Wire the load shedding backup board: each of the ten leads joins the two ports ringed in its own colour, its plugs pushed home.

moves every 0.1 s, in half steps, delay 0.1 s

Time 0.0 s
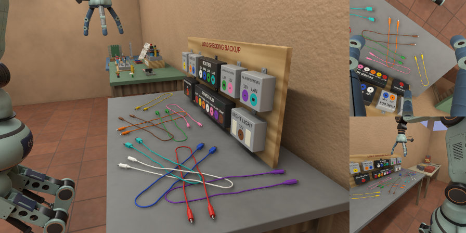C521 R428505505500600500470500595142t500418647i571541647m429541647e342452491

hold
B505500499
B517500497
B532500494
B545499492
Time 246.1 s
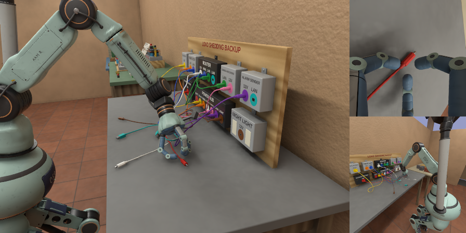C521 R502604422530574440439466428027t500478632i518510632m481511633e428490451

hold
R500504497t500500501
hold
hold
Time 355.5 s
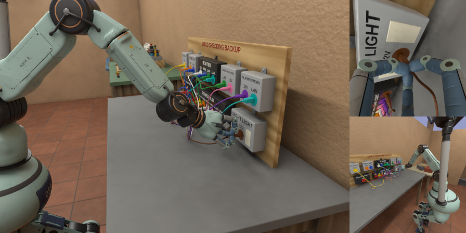C521 R546590432578554532442582502002t500495629i509505633m490506632e438493418

hold
Rt500501501i491495495m509495495
Rt500501500i490494494m510494494
hold
R506500502t500497501i495497496m505497496
R500500500t500488503i505502499m496502499
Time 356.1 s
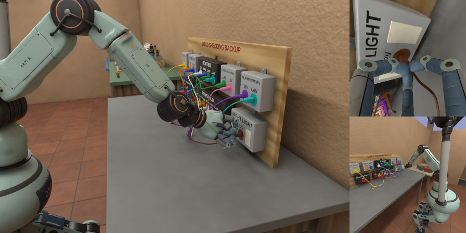C521 R546590432578554532443582503002t500495629i509505633m490506632e438493419

R498500499t500482504i511506500m490506500
R494500498t500483504i512508501m488507501
R488498496t500491501i509506501m491505501
R484494495m496502501
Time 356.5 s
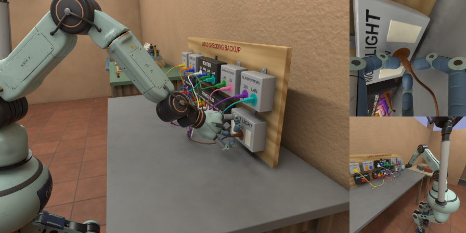C521 R545590432578554532443582503029t500477633i519511632m481511632e438492418

R473490492i501500500
R463488490
R448488486
R435488484t500501500
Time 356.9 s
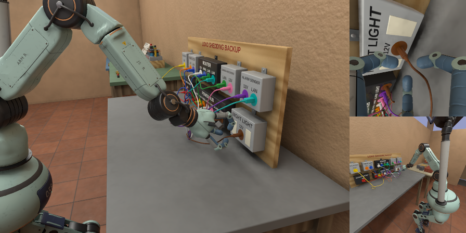C521 R539588430578553532443582503033t500475633i521512633m478512633e434488418

R424490478
R415488477500500500500
R414482478
R418474479
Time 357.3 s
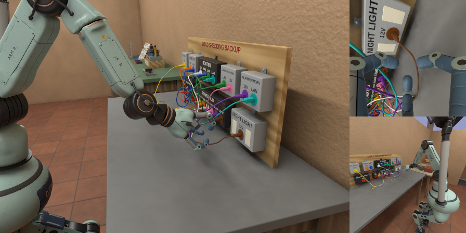C521 R521585426579553532443582503032t500476633i521512632m478512633e426480417

R436464482500500500500
R452454487500502497500
R463434490
R467416491
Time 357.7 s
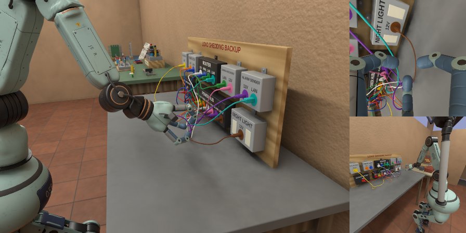C521 R508576422580552531444583503032t500476633i521512632m478512633e413472417

R470412493500498503500
R476420495
R482434494
R488452496
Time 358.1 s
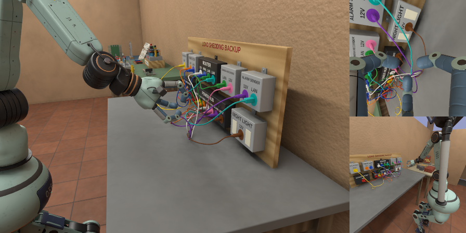C521 R502558421579553532444583503032t500476633i521512632m478512633e395464419

R494474498
hold
hold
hold
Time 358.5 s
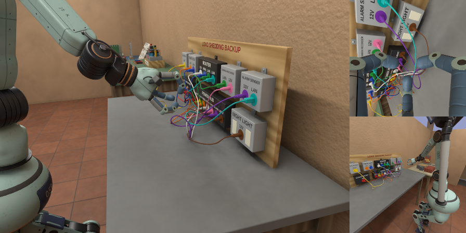C521 R501553420579553532444583503032t500476633i521512632m478512633e389462421

hold
hold
hold
hold
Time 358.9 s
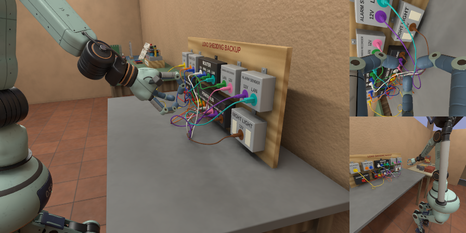C521 R501553420579553532444583503032t500476633i521512632m478512633e389462421

hold
hold
hold
hold
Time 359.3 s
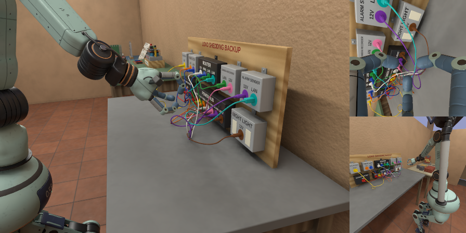C521 R501553420579553532444583503032t500476633i521512632m478512633e389462421

done
